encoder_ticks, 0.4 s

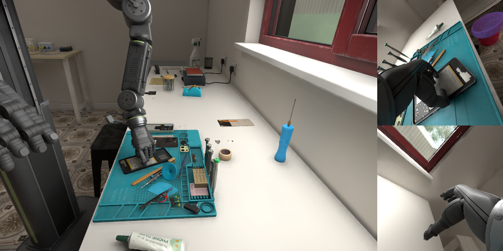R joints -28 24 22 119 26 -27 5, 428 -405 1050, 54 -8 -84, 83 -12 55, 81, tips 13 -10 103, 18 89 104, 3 90 105, -11 90 102, -24 88 86. L joints 54 -1 -146 61 163 26 -55, 374 -28 755, 0 0 -100, -67 74 0, 18, tips 14 -18 89, 14 -61 89, 5 -37 63, -8 -34 56, -18 -33 50. Torso joints 929. Base. Camera 638 -552 1180, -18 87 -45, 98 21 2
1724,2325,2300,3401,2349,1742,2105,81,13,-10,103,18,89,104,3,90,105,-11,90,102,-24,88,86,2664,2037,383,2744,3901,2345,1420,18,14,-18,89,14,-61,89,5,-37,63,-8,-34,56,-18,-33,50,929,0,0,2048

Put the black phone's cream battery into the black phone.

1726,2326,2300,3402,2349,1739,2106,81,13,-10,103,18,89,104,3,90,105,-11,90,102,-24,88,86,2649,2034,387,2720,3889,2335,1424,1,14,-29,88,15,-51,87,5,-37,58,-8,-34,53,-17,-34,47,928,0,0,2048
